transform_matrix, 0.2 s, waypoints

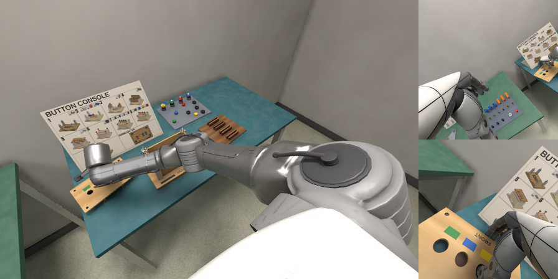R 740 62 833, 0 0 -100, 98 21 0, 64, tips 12 11 134, 25 92 135, 6 92 135, -11 92 131. L 367 531 1380, 0 0 -100, -100 0 0, 104, tips 9 10 133, 25 -112 135, 7 -113 135, -11 -113 131. Base. Head -38 47. Camera 117 -46 1512, 53 -42 -73, -62 -79 0
right matrix: -0.213 0.977 0.000 0.740 0.977 0.213 0.001 0.062 0.001 0.000 -1.000 0.833; gripper: 0.064; thumb: 0.012 0.011 0.134; index: 0.025 0.092 0.135; middle: 0.006 0.092 0.135; ring: -0.011 0.092 0.131
left matrix: -0.002 -1.000 -0.001 0.367 -1.000 0.002 -0.003 0.531 0.003 0.001 -1.000 1.380; gripper: 0.104; thumb: 0.009 0.010 0.133; index: 0.025 -0.112 0.135; middle: 0.007 -0.113 0.135; ring: -0.011 -0.113 0.131
base: 0.000 0.000 0.000
head: -0.665 0.821

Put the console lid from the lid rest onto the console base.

right matrix: -0.213 0.977 0.000 0.740 0.977 0.213 0.000 0.063 0.000 0.000 -1.000 0.833; gripper: 0.055; thumb: 0.013 0.016 0.134; index: 0.025 0.086 0.135; middle: 0.006 0.086 0.135; ring: -0.011 0.087 0.131
left matrix: -0.002 -1.000 -0.001 0.367 -1.000 0.002 -0.002 0.531 0.002 0.001 -1.000 1.380
head: -0.662 0.821
